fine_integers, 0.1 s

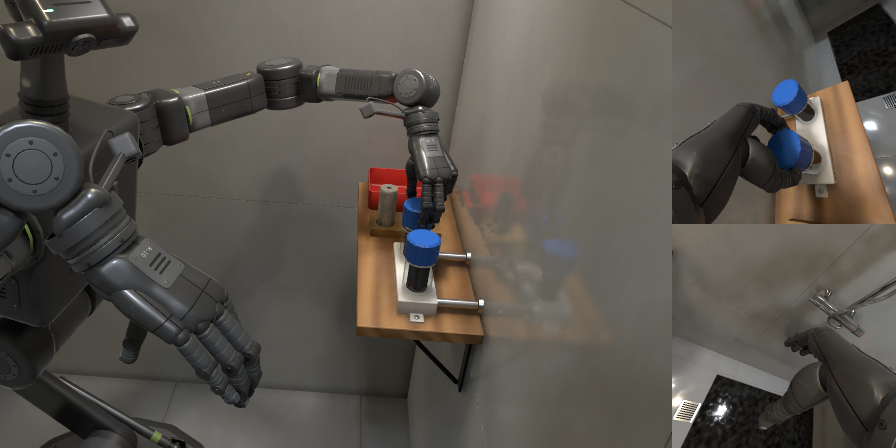R 400 -340 275, 0 0 -100, 100 0 0, 96, tips 15 -12 123, 21 106 124, 4 106 125, -13 107 122, -28 104 102. L 586 278 130, -1 0 -100, -50 87 0, 51, tips 14 -14 124, 24 -80 125, 7 -80 125, -10 -40 61, -21 -39 55. Base. Camera 592 -729 688, -14 85 -52, 98 19 6
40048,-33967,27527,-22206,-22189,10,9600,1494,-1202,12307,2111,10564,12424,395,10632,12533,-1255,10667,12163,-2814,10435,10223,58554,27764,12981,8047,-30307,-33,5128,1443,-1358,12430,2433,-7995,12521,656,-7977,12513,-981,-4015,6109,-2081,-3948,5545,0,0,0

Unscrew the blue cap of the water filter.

40023,-33960,27542,-22206,-22187,4,9600,1492,-1200,12307,2112,10562,12425,393,10631,12533,-1256,10666,12164,-2815,10434,10224,58553,27763,12964,14353,-27913,-28,3628,1649,-3007,12178,2328,-7096,12420,600,-7075,12310,-978,-4067,5816,-2086,-4005,5347,2,14,1
